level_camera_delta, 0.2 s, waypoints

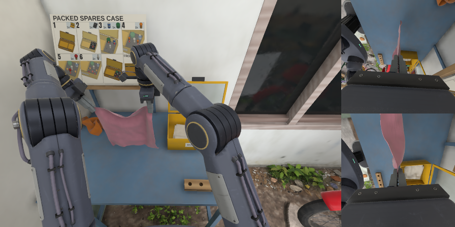R -84 388 465, 0 100 0, 0 0 100, 2. L -327 386 467, 48 88 0, 1 -1 100, 2. Base. Head 0 41. Camera 697, 0 66 75, 100 0 0

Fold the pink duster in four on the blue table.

R499499500500500500498 L500500500500500500499 B500500500
